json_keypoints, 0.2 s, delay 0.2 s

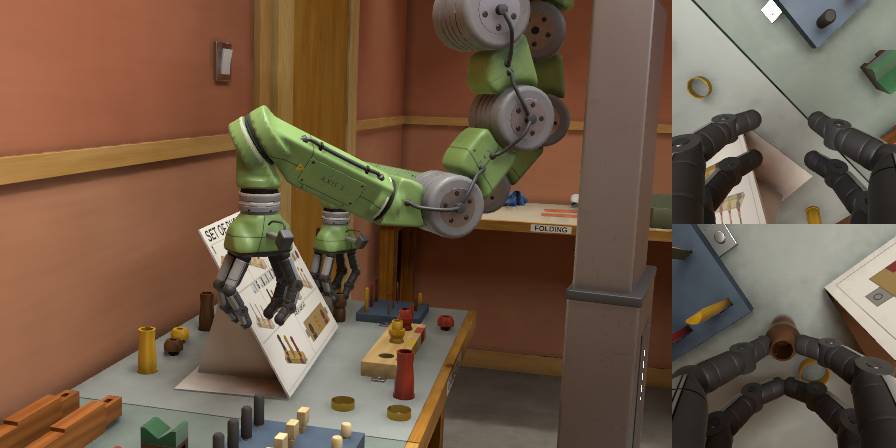R 460 -121 879, 0 0 -100, 34 94 0, 15, tips 18 -16 145, 18 15 145, -18 5 142, -18 -6 142. L 321 440 982, 0 0 -100, 57 82 0, 36, tips 18 26 146, 18 -26 147, -18 -26 147, -18 26 147. Base. Camera -272 1459 1301, 42 -90 -15, -91 -42 3
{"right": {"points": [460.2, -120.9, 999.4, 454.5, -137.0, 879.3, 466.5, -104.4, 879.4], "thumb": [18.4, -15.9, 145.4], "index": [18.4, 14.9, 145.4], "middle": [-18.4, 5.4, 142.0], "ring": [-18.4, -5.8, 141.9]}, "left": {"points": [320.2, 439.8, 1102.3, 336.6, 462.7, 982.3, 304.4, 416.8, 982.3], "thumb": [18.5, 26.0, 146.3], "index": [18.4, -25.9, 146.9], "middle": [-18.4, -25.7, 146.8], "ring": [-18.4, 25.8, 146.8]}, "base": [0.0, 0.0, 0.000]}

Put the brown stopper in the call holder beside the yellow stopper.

{"right": {"points": [463.5, -125.8, 1060.0, 460.8, -134.1, 939.9, 467.7, -115.3, 940.1], "thumb": [18.4, -1.2, 139.6], "index": [18.4, -5.2, 136.3], "middle": [-18.4, -6.2, 137.3], "ring": [-18.4, 5.8, 137.3]}, "left": {"points": [320.0, 439.7, 1102.4, 336.4, 462.5, 982.4, 304.4, 416.8, 982.4], "thumb": [18.5, 25.9, 146.3], "middle": [-18.4, -25.3, 146.8], "ring": [-18.4, 26.1, 146.9]}}
